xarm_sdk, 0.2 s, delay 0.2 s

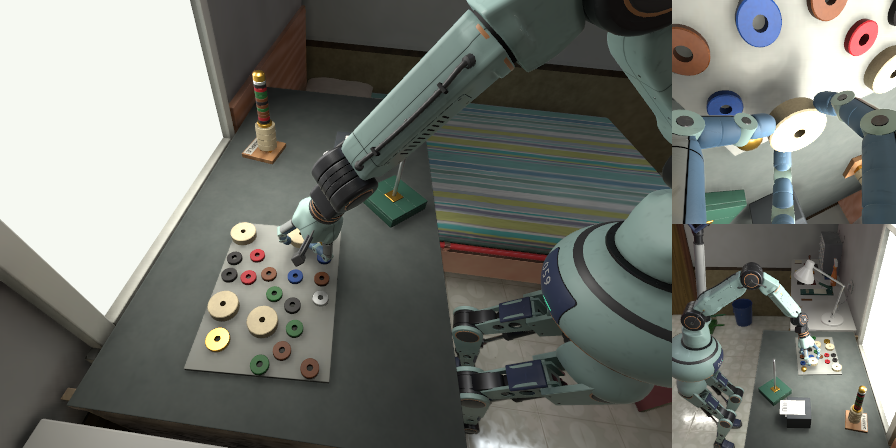R 581 54 54, 32 -24 -92, 74 -55 40, 44, tips 0 -16 133, 34 17 148, -32 17 148. Base. Camera 445 460 573, 12 -66 -74, -97 -24 5
arm.set_servo_cartesian([581.4, 53.6, 53.8, 156.5, -0.1, 53.3])
arm.set_gripper_position(266)
arm.move_thumb(0.0, -16.4, 133.0)
arm.move_index(33.5, 17.5, 148.3)
arm.move_middle(-32.4, 16.8, 148.2)
base.move(0.0, 0.0, 0.0)

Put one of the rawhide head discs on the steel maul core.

arm.set_servo_cartesian([548.4, 17.5, 134.5, 156.6, -0.1, 45.0])
arm.set_gripper_position(176)
arm.move_thumb(0.0, -15.5, 132.5)
arm.move_index(22.3, 14.6, 146.0)
arm.move_middle(-20.4, 13.8, 146.2)
base.move(-0.2, -0.2, 0.0)
